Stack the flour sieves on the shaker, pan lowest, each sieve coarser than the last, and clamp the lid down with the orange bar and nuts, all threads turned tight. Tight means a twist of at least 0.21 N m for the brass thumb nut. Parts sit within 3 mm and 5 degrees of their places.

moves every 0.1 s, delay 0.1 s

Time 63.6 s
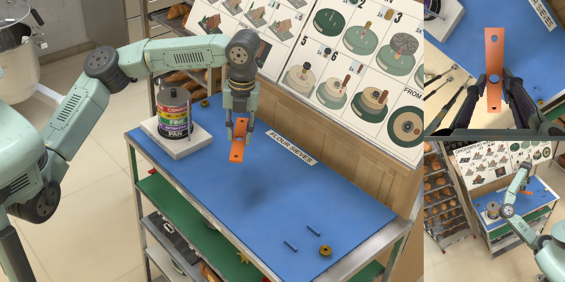C539 R514695497500600500599500488031e431661518

R468483542500484501500
R468485542500484501500
R467486542500484500500
R466489542500483500500
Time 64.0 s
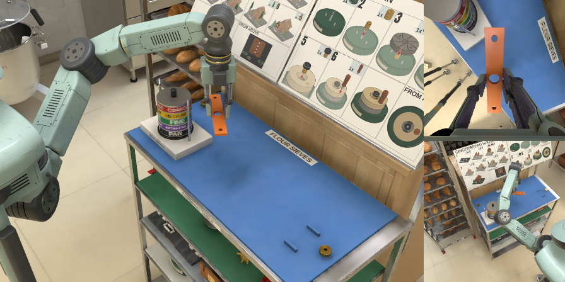C539 R500688514500600500599500511031e416658522

R466492542500483501500
R466497543501482501500
R465502543501482500500
R466506540500482500500e471506506
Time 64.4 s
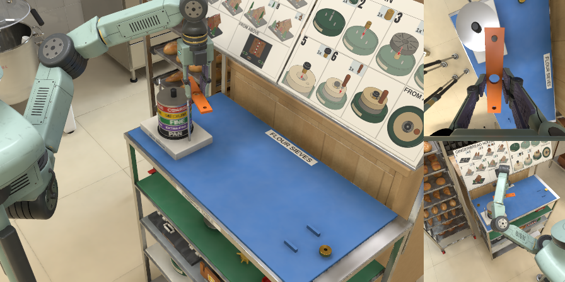C539 R488685530500600499594500533031e402656524

R468509538500483500500
R476509529500487501500
R483507520500490501500
R492503509
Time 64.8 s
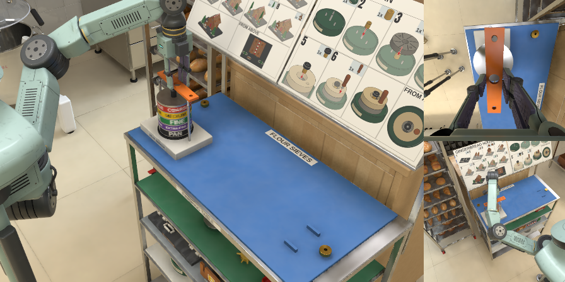C539 R474688546500600500583500556031e391659526

R497501503501498500500
hold
hold
R500505500
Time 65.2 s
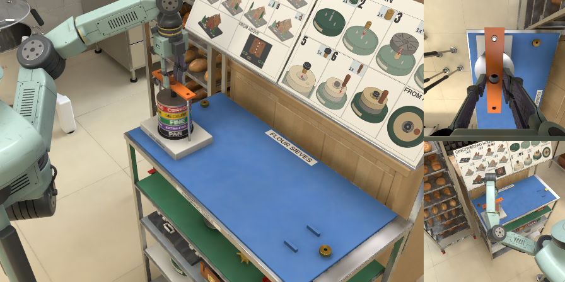C539 R470689550500600500579500561031e389659526

R500510500
R499512500
R500511500
R500511500
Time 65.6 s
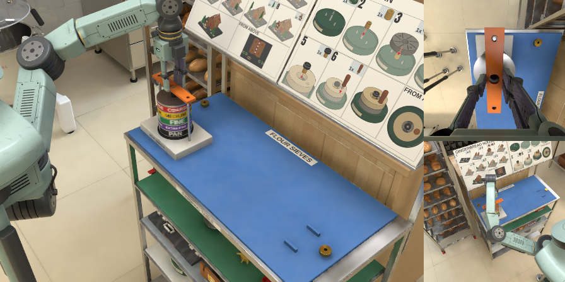C539 R470692550500600500579500561031e388660527

R500511500
R499511500
R500509500
R500505500
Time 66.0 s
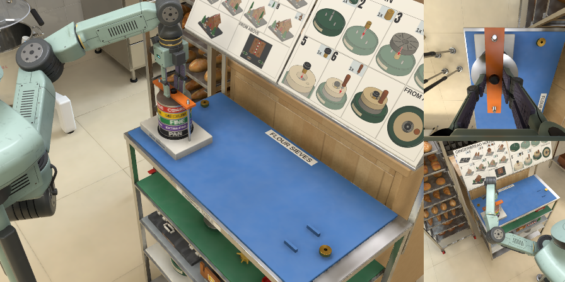C539 R470697550500600500579500561031e387662528

hold
hold
R500500500500500500514
hold
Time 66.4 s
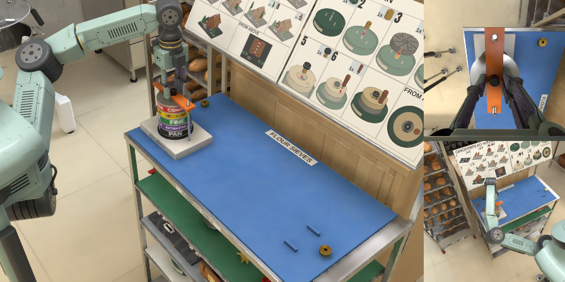C539 R470698550500600500579500561031e386663528

hold
hold
hold
hold
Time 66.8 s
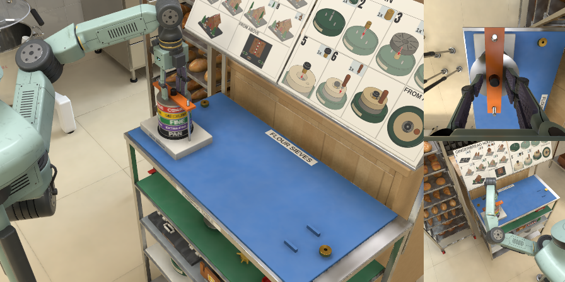C539 R470698550500600500579500561046e386663528

R500494500
R500484500
R499478503502504501500
R498480509503511502500
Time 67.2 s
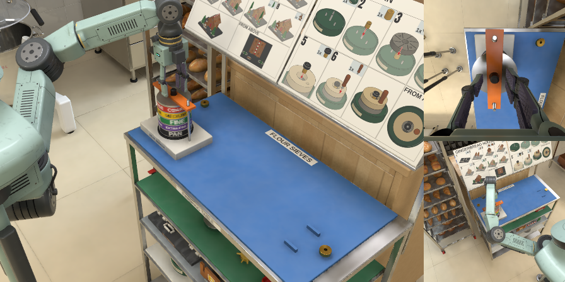C539 R470694550500600500579500561046e387661527

R497486513504515503500
R497490515505517503500
R496493515506518503500
R496495517506518502500
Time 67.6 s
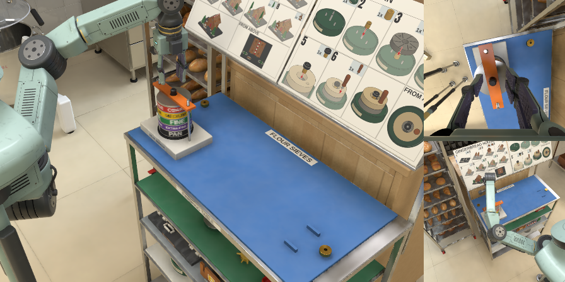C539 R469689555497600506589500545046e390659526

R496498518506518502500
R496500518507518502500
R496501519507518501500
R496502519507518500500
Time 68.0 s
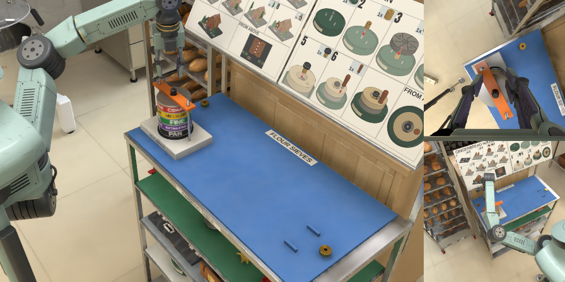C539 R467688563497598517599500516046e389659526

R496503520507518500500
R496505519507518500500
R497507519506517500500
R496510519506517499500
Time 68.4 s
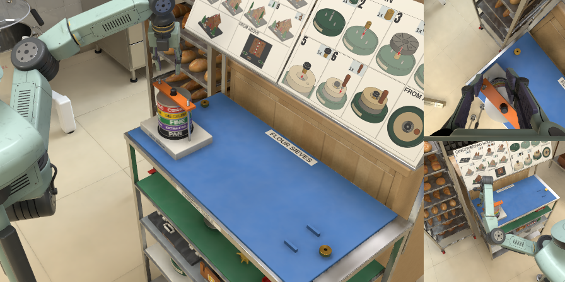C539 R465689571503596527599500489046e384661527

R497511518506518498500
R497512518506518498500
R498513517506518498500
R498514516506517497500e483522506
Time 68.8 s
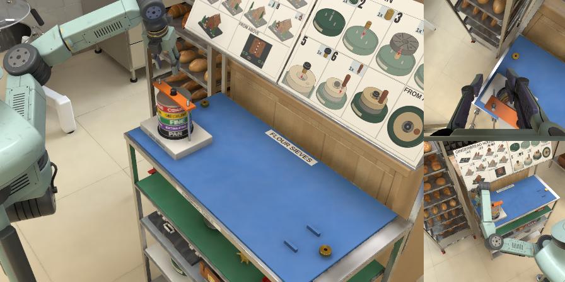C539 R464694579512594533593500464046e378666529

R498516516505518497500e482524505
R499517515505518497500
R501517513505518496500
R502517512505518496500
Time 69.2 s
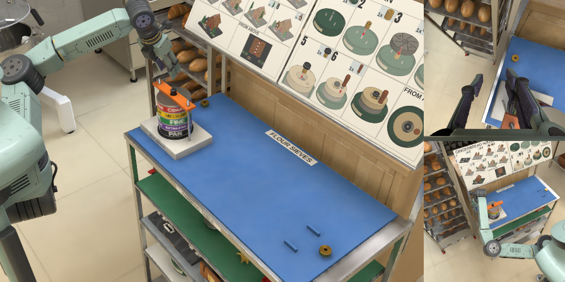C539 R464701585525590535581501441046e371675530

R504519511504518496500
R506520510503517496500
R508520508503518495500
R511520506503518495500
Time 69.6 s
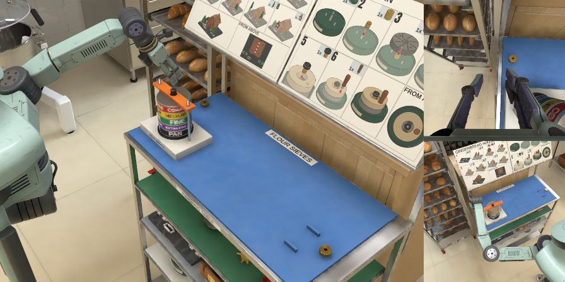C539 R465708589537587532565500424046e366685532

R515519504503518496500
R519518503502519496500
R522517501502519496500
R525515500502518496500
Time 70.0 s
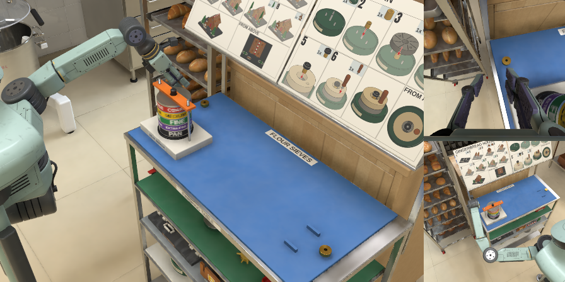C539 R472717592552583522539500408046e367695534

R528513498501518497500
R530511497501518497500
R526509497500516497500
R520506497500512497500
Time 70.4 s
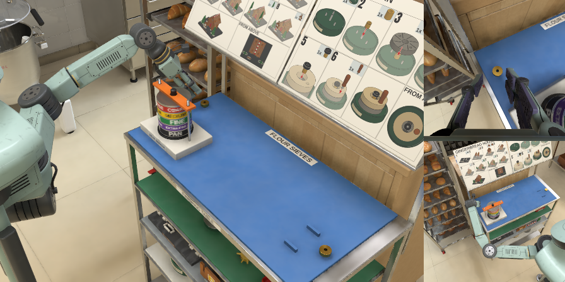C539 R484722591560580508513500401046e376702536

R512503499501506498500
R505502499
R501501500500501500500
hold
